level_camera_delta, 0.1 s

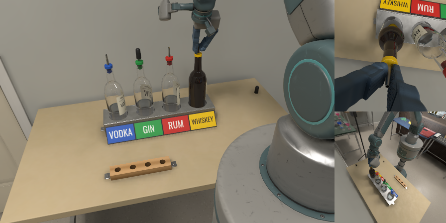R 93 410 930, -6 95 30, -100 -5 -5, 6. Base. Camera 717, -3 60 80, 100 5 0

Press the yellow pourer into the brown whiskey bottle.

R501499499499500500494 B500500500
